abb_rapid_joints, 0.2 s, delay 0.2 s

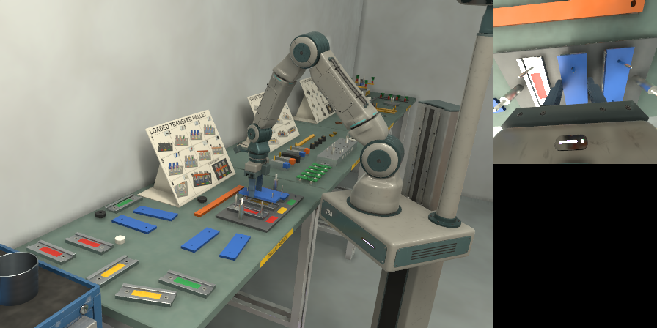R joints 48 37 -12 119 18 25 -23, 291 -368 58, 0 0 -100, -77 -64 0, 47. Torso joints 603. Base. Camera 944 1000 691, -38 -86 -33, -92 39 7
MoveAbsJ [47.6,37.4,-12.4,119.1,17.5,25.5,-23.2], vmax, fine, tool0;
g_MoveTo 46.9;
Set_torso [602.7];
Set_base [0.0,0.0,0.0];

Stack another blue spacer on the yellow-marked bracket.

MoveAbsJ [48.2,38.8,-11.7,118.9,18.0,24.2,-23.6], vmax, fine, tool0;
g_MoveTo 37.0;
